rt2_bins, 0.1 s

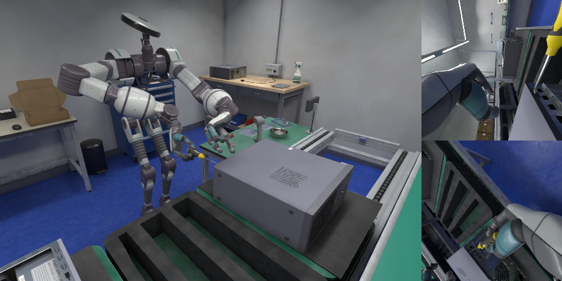R 836 -249 1013, 99 10 -6, -2 -34 -94, 14, tips 22 40 153, 34 73 154, 9 75 154. L 1054 -261 1109, 83 -28 -48, 13 94 -33, 24, tips 21 -27 153, 22 -89 155, 9 -54 93. Base. Camera 1582 -840 1496, -66 63 -41, 69 72 -1

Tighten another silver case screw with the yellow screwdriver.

0 128 128 128 128 128 128 254 128 128 128 128 128 128 128 128 128 128 128 128 128 128 128 204 128 128 128 128 128 128 128 128 128 128 128 128
